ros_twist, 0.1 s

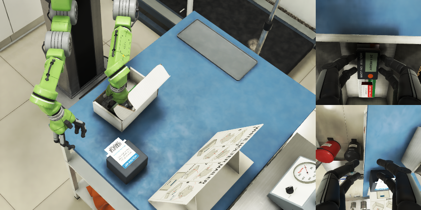R 469 -518 109, 33 12 -94, -9 99 10, 40, tips 18 -28 146, 18 28 147, -18 28 147, -18 -28 147. L 456 -269 33, 0 0 -100, -100 -6 0, 55, tips 19 35 147, 18 -36 147, -18 -36 147, -18 35 147. Base. Camera 1141 -946 1581, -31 44 -84, 75 66 7

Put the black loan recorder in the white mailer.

right_twist: {linear: {x: 0.000, y: 0.000, z: 0.000}, angular: {x: 0.00, y: 0.00, z: 0.00}}
right_gripper: {position: 0.040}
right_thumb: {thumb_x: 0.000, thumb_y: 0.000, thumb_z: 0.000}
right_index: {index_x: 0.000, index_y: 0.000, index_z: 0.000}
right_middle: {middle_x: 0.000, middle_y: 0.000, middle_z: 0.000}
right_ring: {ring_x: 0.000, ring_y: 0.000, ring_z: 0.000}
left_twist: {linear: {x: 0.000, y: 0.000, z: 0.000}, angular: {x: 0.00, y: 0.00, z: 0.00}}
left_gripper: {position: 0.061}
left_thumb: {thumb_x: 0.000, thumb_y: 0.012, thumb_z: 0.000}
left_index: {index_x: 0.000, index_y: 0.000, index_z: 0.000}
left_middle: {middle_x: 0.000, middle_y: 0.000, middle_z: 0.000}
left_ring: {ring_x: 0.000, ring_y: 0.009, ring_z: 0.000}
cmd_vel: {linear: {x: 0.000, y: 0.000}, angular: {z: 0.00}}
